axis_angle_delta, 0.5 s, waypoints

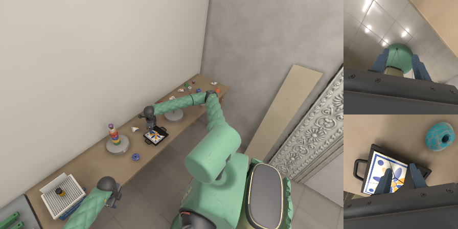R 613 -398 41, 1 0 -100, 34 -94 0, 41. L 518 172 96, 0 0 -100, 18 -98 0, 52. Base. Camera 88 359 1139, 29 -64 -71, -91 -41 -1

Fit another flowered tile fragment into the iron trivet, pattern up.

right position: 0.3 -6.7 5.2; rotation: 0.01 0.05 -1.00 13.1
left position: 0.0 0.0 0.0
base: 0.0 0.0 0.0
